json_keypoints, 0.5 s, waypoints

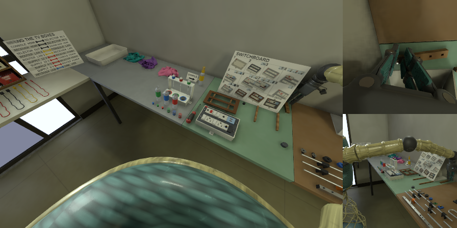R 951 -604 34, 5 7 -100, -83 56 0, 16. Base. Camera 123 23 602, 60 20 -77, 31 -95 0
{"arm": {"points": [944.8, -611.9, 153.4, 965.6, -613.8, 33.9, 936.3, -593.8, 33.8]}, "base": [0.0, 0.0, 0.000]}

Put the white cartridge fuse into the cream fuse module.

{"arm": {"points": [944.9, -612.3, 152.9, 959.4, -609.8, 33.3, 942.9, -598.6, 33.3]}, "base": [0.0, 0.1, 0.000]}
